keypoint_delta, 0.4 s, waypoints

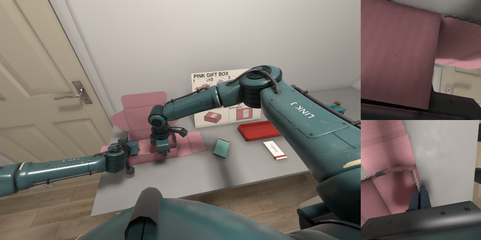R -70 501 324, 1 100 -3, 19 -3 -98, 3. L -243 511 392, -14 57 81, -99 1 -17, 2. Base. Head -11 43. Camera 555, 0 68 73, 100 0 0

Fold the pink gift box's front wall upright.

R502501503496501508500499483 L501508498503494504494494503 B500500500 E501499
